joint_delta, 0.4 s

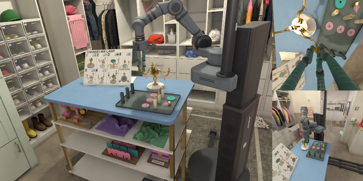R joints 14 -64 31 87 -20 73 -52, 471 269 179, 0 0 -100, -99 15 0, 24. Torso joints 796. Base. Camera -483 1107 599, 71 -57 -41, -65 -75 -9

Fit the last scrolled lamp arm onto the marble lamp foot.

R509491514513511467512476 B500500500
